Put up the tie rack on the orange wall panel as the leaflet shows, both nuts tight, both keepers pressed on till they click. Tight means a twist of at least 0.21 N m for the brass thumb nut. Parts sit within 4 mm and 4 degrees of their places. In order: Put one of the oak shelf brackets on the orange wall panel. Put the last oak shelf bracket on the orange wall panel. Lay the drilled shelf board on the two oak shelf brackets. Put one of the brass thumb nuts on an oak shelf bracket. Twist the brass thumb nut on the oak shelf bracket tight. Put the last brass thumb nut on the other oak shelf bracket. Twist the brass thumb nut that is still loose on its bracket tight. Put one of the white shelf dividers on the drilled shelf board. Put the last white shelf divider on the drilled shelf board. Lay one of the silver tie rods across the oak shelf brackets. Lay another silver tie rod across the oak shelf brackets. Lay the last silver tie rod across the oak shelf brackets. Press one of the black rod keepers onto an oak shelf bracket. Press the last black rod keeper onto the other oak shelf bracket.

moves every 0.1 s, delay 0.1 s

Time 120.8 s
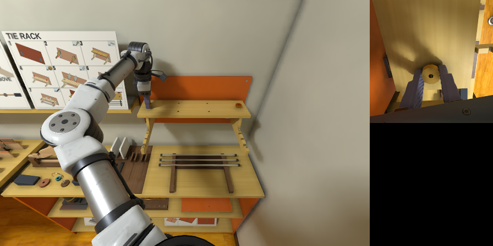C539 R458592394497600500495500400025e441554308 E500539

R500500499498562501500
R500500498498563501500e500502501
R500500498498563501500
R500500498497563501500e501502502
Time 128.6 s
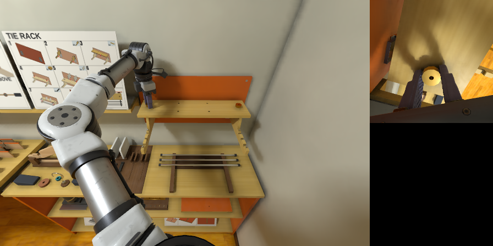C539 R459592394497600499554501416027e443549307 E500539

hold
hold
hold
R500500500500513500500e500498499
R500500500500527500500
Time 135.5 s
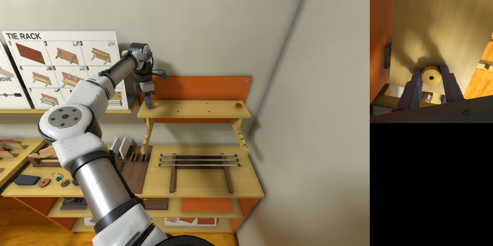C539 R459593394497600499552501414027e443549307 E500539

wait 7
R500498500
hold
hold
R500498500500512500500
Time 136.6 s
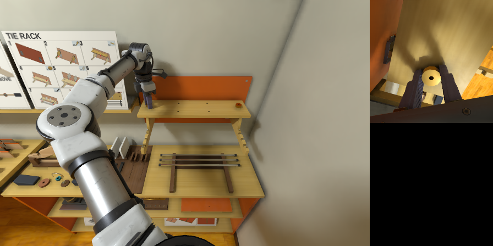C539 R459593394497600500554501416026e442549307 E500539

R500498500500527500500
R500499500499544500500e500503501
R500499500499556500490
R500499500498563501500
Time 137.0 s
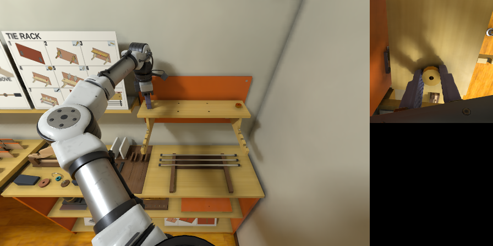C539 R459592394498600500514500401025e442551307 E500539

R499499500498565501500e500505502
R499499500498565500500
R499499500498565500500e500503501
R500499500498565501500
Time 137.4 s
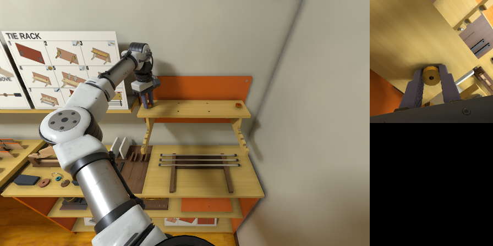C539 R459592394498600500431499428025e441553308 E500539

R500500500499565501500e500502501
R500500500499564501500
R499499500499564501500e501502503
R499499500498565501500
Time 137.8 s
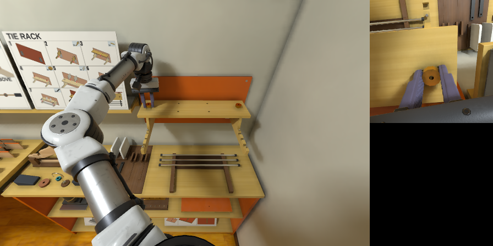C539 R459593394498600500400498508025e441555308 E500539

R500499500499563501515e501502502
R500499500499552501513
R500499500499537501500
R500499500500509501500
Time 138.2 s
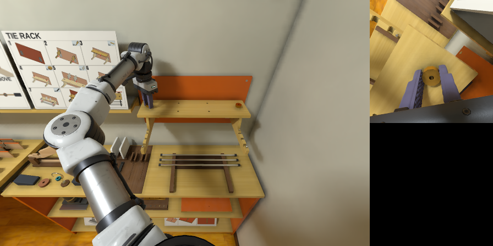C539 R459592394498600500436499577025e441556309 E500539

R500500500500482500500e500497498
R500501500501458500500
R500500500501444500500e501495500
R500500500501437500500
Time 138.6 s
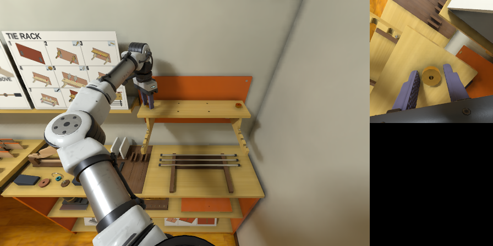C539 R459592394497600500416498554038e441555309 E500539

R500500500501435500500e501495499
R500500500501435500500
R500500500502435500500e500495498
R500500500502436499500
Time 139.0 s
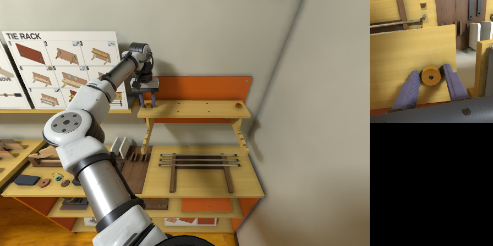C539 R459593394497600499405497468038e442554308 E500539

R500500500502436499500e501492499
R500500500501435499500
R500500500501435500500
R500500500501435500500e502494499
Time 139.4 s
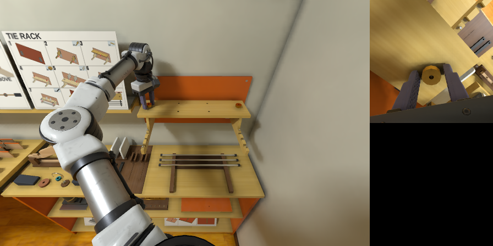C539 R459592394497600500466499406038e442552308 E500539

R500500500501437500480
R500499500502448499500
R500500500501464500500
R500500500500491500500e501497499
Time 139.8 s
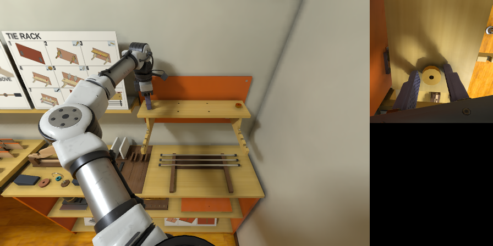C539 R459592394497600500547501412027e442550307 E500539

R500500500500517500500
R500500500499542500500
R500500500499557500500e499505502
R500500500499564500500
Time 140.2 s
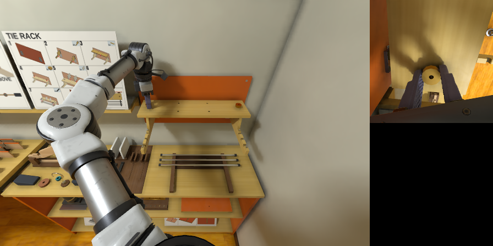C539 R459592394497600500514500401027e442551307 E500539

R500500500499564500500e499504501
R500500500498564501500
R500500500498565501500e500504501
R500500500498565501500
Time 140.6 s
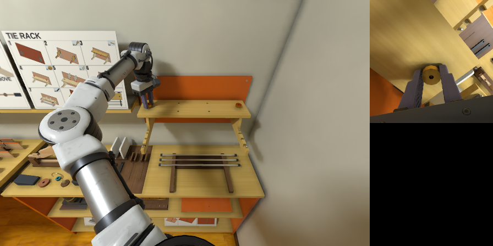C539 R459592394497600500431498427027e442553308 E500539

R500500500498565501500e500503501
R500500500499565501500
R500501500499565500500e500503502
R500501500499565501500
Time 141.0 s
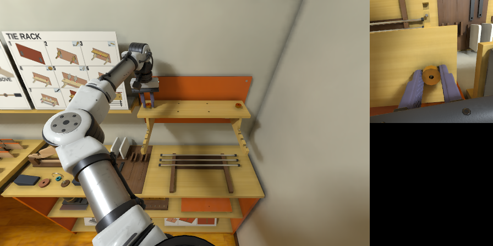C539 R459593394498600500400498509026e441555308 E500539

R500501500499563501515e500502501
R500500500499552501511
R500500500499536500500
R500500500499509500500
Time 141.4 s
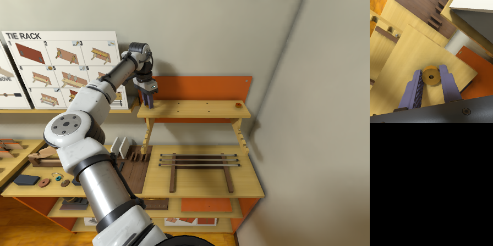C539 R459592394497600500436498577026e441556309 E500539

R500500500500483500500
R500500500501458500500e500496498
R500500500501443500500
R500500500501436500500e501493498
